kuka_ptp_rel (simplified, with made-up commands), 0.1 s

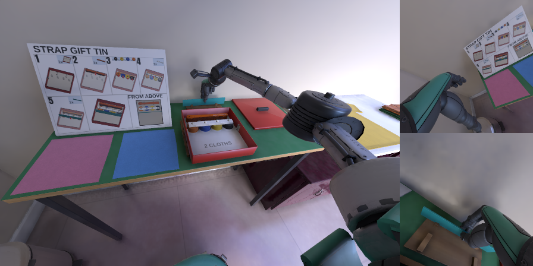R joints 98 40 -82 56 64 -54 32, 762 -323 46, 6 -1 -100, 99 -15 6, 0, tips 15 38 124, 24 52 126, 6 53 125, -10 40 59, -21 41 54. L joints 104 68 -37 108 82 -111 32, 462 330 349, 0 0 -100, -100 0 0, 96, tips 15 12 123, 21 -106 124, 4 -106 125, -13 -107 122, -28 -104 102. Torso joints 154. Base. Head -22 30. Camera 190 -34 397, 65 -33 -69, -37 -93 9

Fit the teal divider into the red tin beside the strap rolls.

R: PTP_REL {A1 2.37, A2 2.12, A3 -1.94, A4 3.86, A5 0.94, A6 -1.45, A7 1.81}
R: SET_little({little_x -0.1, little_y 0.2, little_z -1.0})
L: PTP_REL {A1 0.12, A2 -0.07, A3 0.02, A4 -0.01, A5 0.00, A6 -0.11, A7 0.03}
